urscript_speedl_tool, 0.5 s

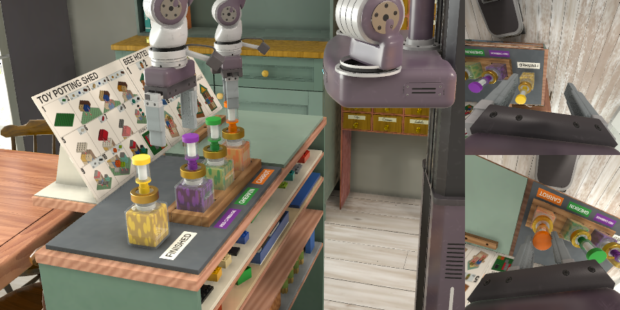R -24 465 1590, 1 100 0, 18 0 -98, 36. L -123 380 1128, -1 100 0, -48 0 -88, 94. Base. Camera 1534, -2 36 93, 100 4 0

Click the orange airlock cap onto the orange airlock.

speedl(in_tool([-0.001, -0.001, 0.014, 0.00, 0.00, 0.00]), a=5) # right
rq_move(102) # right
speedl(in_tool([0.000, 0.000, 0.000, 0.00, 0.00, 0.00]), a=5) # left
rq_move(0) # left
set_base([0.000, 0.000, 0.000])
